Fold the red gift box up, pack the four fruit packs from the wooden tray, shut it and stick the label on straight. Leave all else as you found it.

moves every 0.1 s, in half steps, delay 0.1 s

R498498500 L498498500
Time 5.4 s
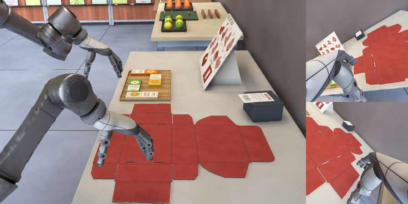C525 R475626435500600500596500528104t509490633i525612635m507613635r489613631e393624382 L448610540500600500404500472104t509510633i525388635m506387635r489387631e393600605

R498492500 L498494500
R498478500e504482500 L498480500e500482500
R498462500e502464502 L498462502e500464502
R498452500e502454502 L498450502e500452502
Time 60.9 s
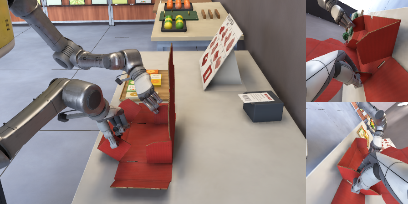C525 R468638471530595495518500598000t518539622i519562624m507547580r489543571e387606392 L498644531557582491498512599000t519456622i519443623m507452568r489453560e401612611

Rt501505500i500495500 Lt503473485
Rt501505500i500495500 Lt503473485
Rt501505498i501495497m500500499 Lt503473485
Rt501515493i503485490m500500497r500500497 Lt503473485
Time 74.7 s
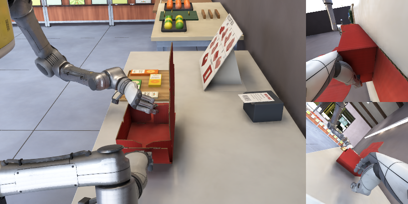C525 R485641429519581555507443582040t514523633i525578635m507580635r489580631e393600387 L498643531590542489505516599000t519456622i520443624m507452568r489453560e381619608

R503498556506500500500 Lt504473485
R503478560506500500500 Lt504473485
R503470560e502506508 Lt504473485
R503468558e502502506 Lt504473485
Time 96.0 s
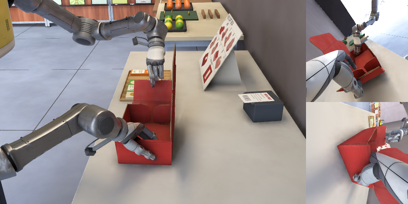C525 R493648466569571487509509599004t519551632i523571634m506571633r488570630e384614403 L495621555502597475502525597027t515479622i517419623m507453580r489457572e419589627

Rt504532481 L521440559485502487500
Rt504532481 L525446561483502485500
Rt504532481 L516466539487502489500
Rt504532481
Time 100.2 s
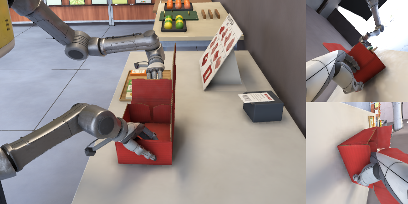C525 R493648466569571488508509599004t519551632i523571634m506571633r488570630e384614403 L495634549509579440508560580039t514477634i524421635m507422635r489420631e412604615

Rt504532481 L495484436500498500500e503506486
Rt504532481 L495492438502498498500
Rt504532481 L497502438504498496500
Rt504532481 L499512442508496494500
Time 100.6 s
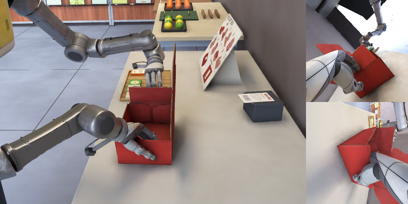C525 R493648466569571488508509599004t519551632i523571634m506571633r488570630e384614403 L494632537510580441507559580038t514477634i524425634m507421635r489420631e412605612

Rt504532480 L502516452513494489500i501494501
Rt504532480 L502520466521492485500i501495501
Rt504532481 L503520478527490481500
Rt504532481 L501520486531490478500
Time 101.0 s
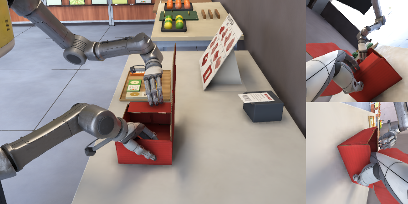C525 R493648466569571487509509599004t519551632i523571634m506571633r488570630e384614404 L495635529518585450508549587041t514477634i525419635m507421635r489420631e412607610

Rt504532481 L501520490531492476500
Rt504532481 L504522492531492476500i500502500
Rt504532481r500496499 L504524492529492474500
Rt504532481 L504524492529494472500i500503500
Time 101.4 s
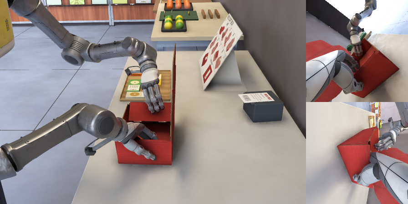C525 R493648466569571487509509599004t519552632i523571634m506571633r488570630e384614404 L496640528535589470509528596041t514477634i525419636m507421635r489420631e409608610

Rt504532481 L504526498529494472500
Rt504532481r501497499 L504528504526496471500i500503500
Rt504532481 L505530516524496469500
Rt504532481 L505528522521498471500
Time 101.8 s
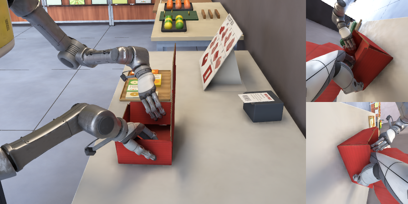C525 R493648466569571487509509599004t519552632i523571634m506571633r489570631e385614404 L498645529553584488509508599040t514477634i525420636m507421635r489420631e405612608

Rt504532481 L503516516511498481500
Rt504532481 Li499505500
Rt504532481
Rt504532481 Lt500498500i500503500r500503500
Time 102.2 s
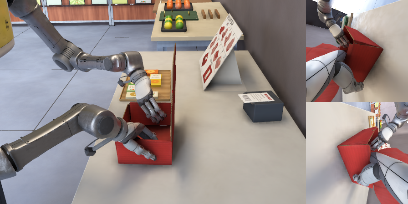C525 R493648466569571487509509599004t519552632i523571634m506571633r489570630e385614404 L499647531562578494509501600042t514477634i525418636m507421635r489420631e402613608

Rt504532481 Lt501496500i500502499r500505500
Rt504532481 Lr500505500
Rt504532481 Lt501497500r500505500
Rt504532481 Lt500497500i500501500r500505500
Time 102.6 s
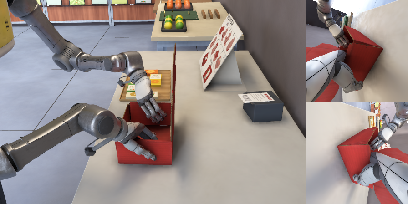C525 R493648466569571487509509599004t519552632i523571634m506571633r489570630e385614404 L499647531562578494509501600039t515474634i525417635m507420635r489425632e402613608

Rt504532481 Lr499500500
Rt504532481 Lt500497500
Rt504532481 Lt500497500i500501500r500500499
Rt504532481 Li500501500
Rt504532481 Lt500498501i500501500
Rt504532481 Lt500498501
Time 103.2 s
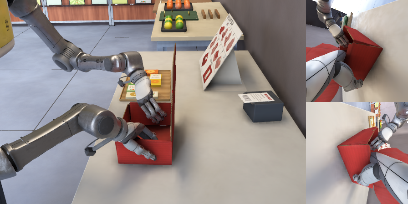C525 R493648466569571487509509599004t519552632i523571634m506571633r489570630e385614404 L499647531562578494509500600035t515469634i525416636m507420635r489425631e401613608

Rt504532481 Lt500497500i500501500
Rt504532481 Lt501495500
Rt504532481 Lt501495500r500501500
Rt504532481 Li500501500
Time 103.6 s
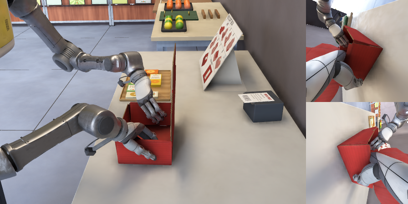C525 R493648466569571487509509599004t519552632i523571634m506571633r489570630e385614404 L499647531562578494509500600031t516465635i525416636m507420635r489425631e402613608

Rt504532481 Lt501496500m500501500
Rt504532481 Lt501496500
Rt504532481 Lt501496500
Rt504532481 Lt501496500
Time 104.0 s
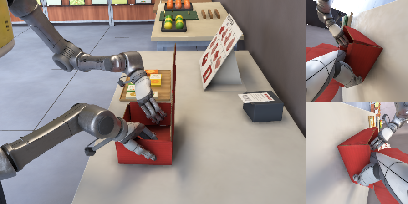C525 R493648466569571487509509599004t519552632i523571634m506571633r489570630e385614404 L499647531562578494509500600026t517460635i525416636m507420635r489425631e401613608

Rt504532481 Lt501496500
Rt504532481 Lt501496500
Rt504532481 Lt501490496i499507499m500504499r500500499
Rt504532481 Lt503476489i499516497m500509498r500501499
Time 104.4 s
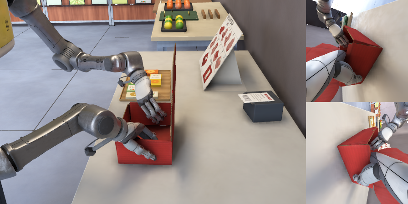C525 R493648466569571487509509599004t519552632i523571634m506571633r489570630e385614404 L499647531562578494509500600022t517457634i525417635m507420635r489424631e401613608

Rt504532481 Lt505463479i498524494m500513496r500504499
Rt504532481 Lt504464479i498523494m500513496r500506499
Rt504532481 Lt504466480m499512496r500506499
Rt504532481 Lt503467481r500506499
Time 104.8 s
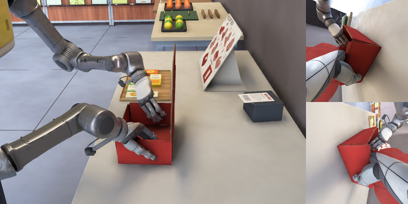C525 R493648466569571487509509599004t519551632i523571634m506571633r489570630e384614403 L499648532562579495509500600012t518452632i524424634m507425634r489427631e402613608

Rt504532481 Lt503468482r500506499
Rt504532481 Lt503468482r500505499
Rt504532481 Lt503468481r500502499
Rt504532481 Lt503467481
Rt504532481 L498500496498500496500t503468481m500509497r500503499
Rt504532481 L496504498497500484500t503468482r500506499
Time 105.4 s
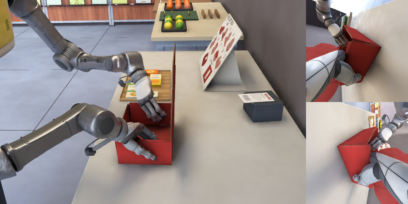C525 R493648466569571488508509599004t519551632i523571634m506571633r489570630e384614403 L499648532562578495509499600011t518452632i524424634m506425634r489427631e401613608

Rt504532481 L496506502497500476500t502468482
Rt504532481 L496506500497500480500t502469483i499517496r500504499
Rt504532481 L496510500497500486500t502469482i499516496r500501500
Rt504532481r500496499 L496512500497502486500t502469482i499512496r500499500
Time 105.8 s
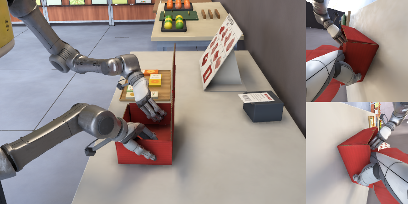C525 R493648466569571487509509599004t519552632i523571634m506571633r489570631e385614404 L499648533569572495508499600007t518451632i525428634m507428634r489429631e397615607

Rt504532481 L494512500497504484500t502470483i499511497
Rt504532481 L494514500497504482500t504467481i498515495m499508498r500505499
Rt504532481r500497499 Lt504467480r500505499
Rt504532481 L494516498495506480500t504467480
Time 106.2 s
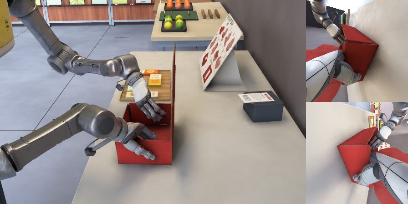C525 R493648466569571487509509599004t519552632i523571634m506571633r489570631e385614404 L499648533570571497506499600004t519450632i524430634m506429634r489429631e396616606

Rt504532481 Lt504467480m500507497r500502500
Rt504532481 L494516500497508480500t504467480
Rt504532481 L494518500497508478500t504467480r500501500
Rt504532481 Lt504467480r500499500
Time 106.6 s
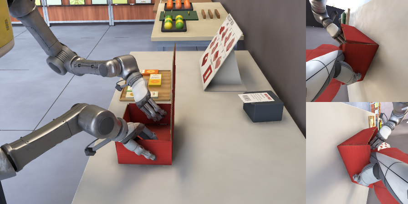C525 R493648466569571487509509599004t519552632i523571634m506571633r489570631e385614404 L499647533571570497506498600004t519450632i524430634m507430634r489429631e395616606

Rt504532481 Lt504467480
Rt504532481r500496499 Lt504467480r500501500
Rt504532481 Lt504467480r500503499
Rt504532481 L494518498495508478500t504467480
Rt504532481r500497499 L494522498495508474500t504467480r500501500
Rt504532481 L492524498494508470500t504467480r500501500
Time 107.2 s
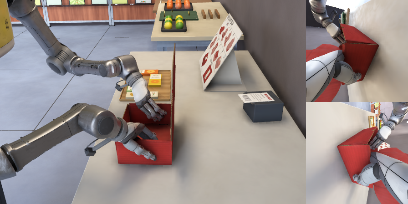C525 R493648466569571487509509599004t519552632i523571634m506571633r489570631e385614404 L499647533571570497505499600004t519450632i524431634m507430634r489429631e395616606

Rt504532481 L492528498496508466500t504467480
R500514498t504532481 L492530498496510466500t504467480r500500499
Rt504532481 L492532498498510468500t504466480
Rt504532481 L492534500498510470500t504466480r500501499
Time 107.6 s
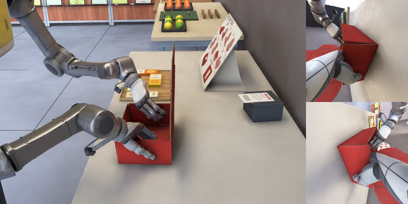C525 R493647466570571487509509599004t519551632i523571634m506571633r489570630e385614404 L499647533576565497504501600004t518451633i524431633m507430634r489429631e391618605

Rt504532481 Lt504466480r500504499
Rt504532481 Lt504465480
Rt504532481 Lt504465480
Rt504532481 Lt504465479
R500514498500500500500t502522489i500489497m500495499r500498500 L492532500503512480500t503476488i499508498m500504499r500502500
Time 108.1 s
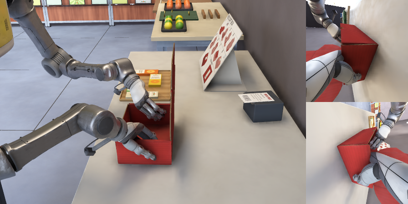C525 R493648466570571487509509599004t519551632i523571634m506571633r489570630e385614404 L499647532577564496504502600004t518452633i524432633m507431633r489430630e390618604

R500512498500500502500t500505498i500497500m500499500r500499500 L494528500503512488500t501494498i500502500m500501500r500501500
R500508498500500504500t500499500i500501500m500501500r500501500 L494520500502512498500t500501500i500499500m500499500r500499500e503492518
R502504498 L498512500500510502500
R502502498498500502500i500501500m500501500r500501500 L500506502498508502500i500499500m500498500r500498500
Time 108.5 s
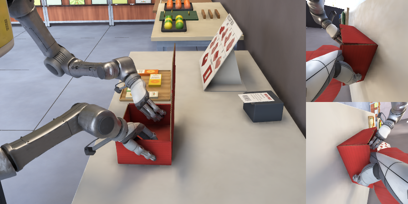C525 R493648466568573487509509599007t518549633i523573634m506572634r489571631e385614403 L499648532571570496507499600008t518455634i524431633m507430633r489429631e394617605

Rt500500499m500501500r500501500 L500502502498506498500t500499499i500498500m500498500r500498500
R500500498500498500500t500497500i500503500m500504500r500504500 Lt500502499i500496500m500496500r500496500
Rt498486500i500509500m500509500r500508500 Lt498511500i500490501m500492501r500492500
R500500498t496479501i501514500m500510501r500509500 Lt497520500i501488502m500490502r500491501
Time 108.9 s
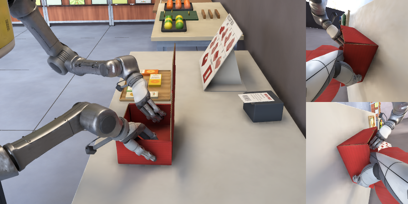C525 R493648466567573487508510599016t518545633i523577634m506577634r489575631e386614403 L499648532571570495508499600016t517458633i524426634m507425634r489424631e395616607

Rt497480501i501509500m500506501r500505500 Lm500493501r500494501
Rt498488501i501503501 Lt498510501m500497501r500498500
R496492498500500502500t499491501i501502501m500503501r500503500 L496494504498502500500t499505500i500497500m500498500r500499500
R488462499500500506500t499493501i501504501m500504501r500504500e510492491 L486466505498502504500t499506500i500494500m500495500r500495500
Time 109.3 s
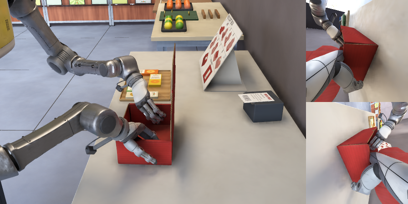C525 R493648465567573487508510599044t514525634i524586635m506583635r489581631e386614403 L499648532571570494508500600042t514475634i525417635m507418635r489419631e395616607

R480434501503500510500t499493500m500505500r500505500e519484483 L478438503501502510500t499505500i500496500m500496500r500496500
R474420503503500514500t499492500i500506500m500507500r500506500e527478479 L474422501501500512500t499507500i500494500m500494500r500494500
R474422501503502516500t499495500i500504500m500504500r500504501e531476478 L474422505501498514500r500496500
R480430499505506516500t499494500i500506500m500506500r500506500e529480486 L477434513499494514500t499507500i500493500m500493500r500493500
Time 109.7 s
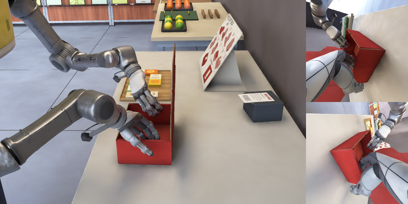C525 R489636466561578488508509599058t513517634i525592636m507590635r489587631e390610399 L495636533566575495508500600054t513482634i525411635m507412635r489413631e398613611

R484444495509510516500r500504500e522488493 L477452525495488514500t499504500i500496500m500496500r500496500
R490460493513518517500i500502500m500502500r500502500 L480472541493480514500t499506500i500494500m500494500r500494500
R493472488517524517500t500501500i500498500m500496500r500497500 L481490551491472515500i500497500m500497500r500497500
R497480486519528517500t500501500i500495500m500495500r500497500 L483500559491468513500i500499500m500499500r500499500
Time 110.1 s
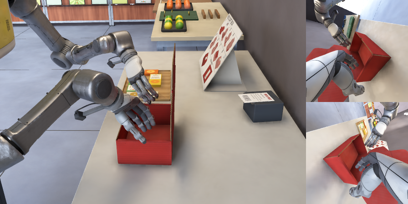C525 R486626464551585488517504599066t512513634i525596636m507594635r488591631e392609399 L490628539559581498498504600067t512488634i525404635m507406635r489406631e395612614

R499486484519530517500t500502500i500492500m500495500r500496500 L483506565491466513500
R501486484517532515500i500501500m500499500r500499500 L485508567489464513500i500502500m500502500r500501500e450514497
R501486484517532515500t501512499i500497500m500497500r500499500 L485510565489464513500i500502500m500502500r500501500e449516491
R499486484519530515500t500501500i500499500m500498500r500498500 L483510565491464513500i500503500e453514490
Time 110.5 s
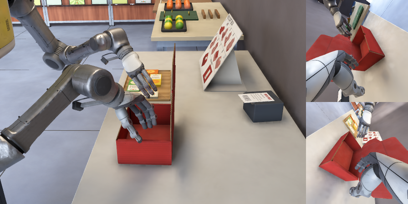C525 R486622461537593491540493591058t513517634i525592636m506589635r489588631e391611402 L487630554549587505470511595068t512490634i525405635m507407635r489407631e384615614

R499488482519530517500t500502500i500494500m500495500r500496500 L485508567491464513500t500501500e458510494
R499488484519530517500m500496500 L485508567491464513500e462510492
R501488482517530515500t500502500i500496500m500495500r500496500 L485510567491466513500e464508492
R499488482517532515500i500495500 L483510567491466513500
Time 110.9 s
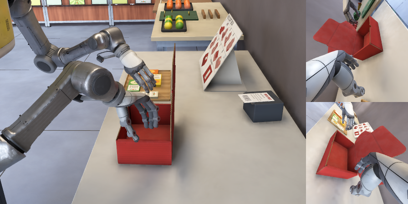C525 R486620458524597497560487579050t513519634i525586636m506583635r489583631e390613405 L483632568539592510446514583067t512491634i525407635m507407635r489407631e375617613

R499488482519532515500t500506499i500495499r500497500 L485508567491464513500
R499488482519530517500t500499500i500499500r500499500 L485508567491464513500
R501488482519530517500t500501500i500497500m500497500r500497500 L485508567491464513500
R501488482517530517500t500503500i500497500m500499500 L483510567491464513500
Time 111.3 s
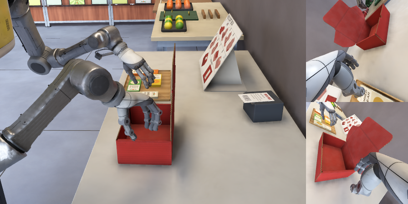C525 R485618455514599506575486564045t514521634i525582636m506581635r489581631e390615409 L480634581529595511428514568067t512491634i525407635m507407635r489407631e369617612

R499488482517530515500t501513498i499492499m500496499r500496500 L485510567491464513500m500499500r500499500
R497488482517530515500t500501500i500498500m500498500r500499500e503510524 L485508567491466513500e487508489
R497488480519532515500t500500501i500496500m500495500r500497500 L485508567491466513500
R499488480519530515500t499500500m500499500 L483508567491464513500
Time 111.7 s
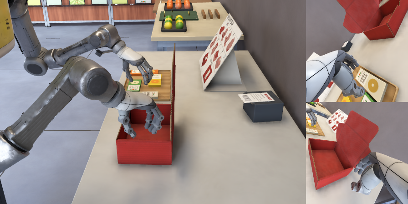C525 R485616451504598518590488542035t515526634i525577635m506577635r489578631e390617413 L477636596516598509411511545068t512491634i525407635m507407635r489406631e366619610

R499488480519530515500t500498500i500499500r500499500 L484508569491464513500t500501500i500499500
R499490480519528515500t500501500i500498500m500498500r500498500 L483508567491466513500
R501490480521528515500t500505500i500497500m500498500r500497500 L485508567491466513500
R503492480523526513500t500499500i501500500m500501500r500499500 L486510569491464513500
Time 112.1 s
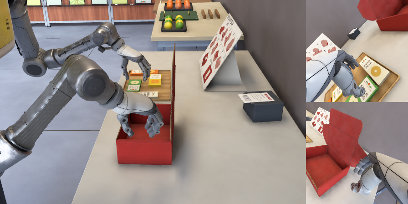C525 R485614447499595532598494521031t515527634i525574635m506575635r489575631e391618416 L473639610506600504402505520069t512491634i525406635m507407635r489406631e365619610

R505494480526524509500t500501500i500498500m500498500r500498500 L487508561491468511500
R505496480528522507500t500503500i500497500m500499500 L490504535494482506500
R507496478530520504500t501513497i499492498m500496499 L495500510500494502500
R507496478532518500500t500500501i500499500m500499500 L498498500
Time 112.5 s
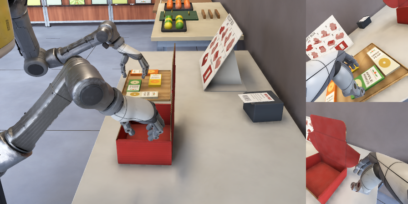C525 R487613445499588548600497506027t515529634i525571635m506574635r489573631e389620420 L471640618500600499400501506069t512491634i525406635m507407635r489406631e365618610

R509498478534516498500t500501500i500499500
R511500479534516498500t499494502i500505501m500500501
R513502479536516498500t500498500i500502500m500499500e492510530
R511502479536516496500m500499500e485508519
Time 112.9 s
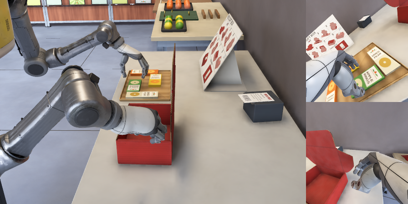C525 R489612441506574567600497494025t515531634i525571635m506573635r489573631e387622424 L472640618500600500400500506069t512491634i525406635m507407635r489406631e365618610

R511502479536516496500e478506499
R511502479536516496500e480506497
R511502479536516496500e478504495
R511502479536516496500e478504497
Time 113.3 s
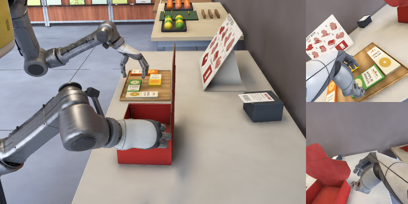C525 R493612438516554583598498482026t515530634i525571635m506572635r489573631e382623424 L471640618500600500400500506069t512491634i525406635m507407635r489406631e365619610

R509502482532514496500e486504507
R505500490520508497500e495504510
R502498498508504500500
hold
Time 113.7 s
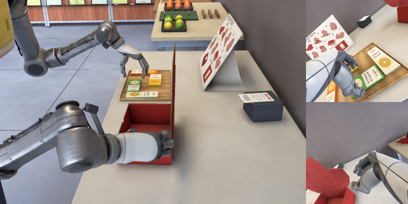C525 R495611435523538590597500475026t515530634i525571635m506572635r489573631e380624425 L472640618500600500400500506069t512491634i525406635m507407635r489406631e365618610

hold
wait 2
R498500498
L496498500
hold
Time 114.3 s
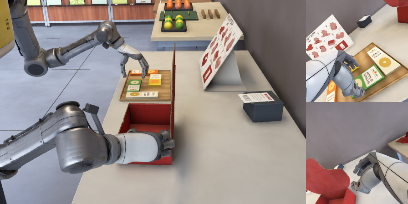C525 R495612435524537590597501474026t515530634i525571635m506572635r489573631e380624425 L471640618500600500400500506069t512491634i525406635m507407635r489406631e365618610

hold
hold
L498526498
L498552498e493512474
L498556498e493512474
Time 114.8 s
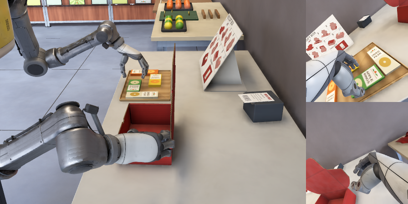C525 R495612435524537590597501474026t515530634i525571635m506572635r489573631e380624425 L471645618500600500400500506069t512491634i525406635m507407635r489406631e364619608

L498538498
L502522498
L506510500t500498500i500502500m500502500r500502500
L508510500t500495500m500501500
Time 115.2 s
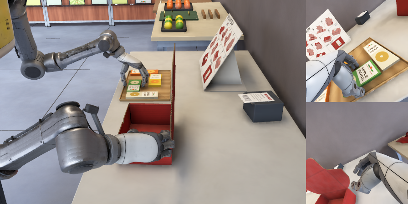C525 R495611435524537590597500474026t515530634i525571635m506572635r489573631e380624425 L472650618500600500400500506071t511493634i525406635m507407635r489406631e364620606

L506512500t501488500i500505500m500502500
L504512500t501484500i500505500m500502500r500504500
Lt501482500i500505500m500503500r500504500
Lt502481500i500504500m500503500r500504500
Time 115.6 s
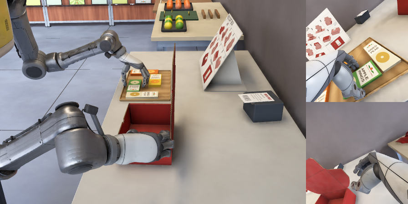C525 R495612435524537590597500474026t515530634i525571635m506572635r489573631e381624425 L472651618499600501400499506069t511496633i525412635m507409635r489410631e366620607

Lt502480500i500503500
Lt502480500i500503500m500502500r500502500
Lt501485499i499505500m500505500r500503500
Lt500489498i499509499r500506500
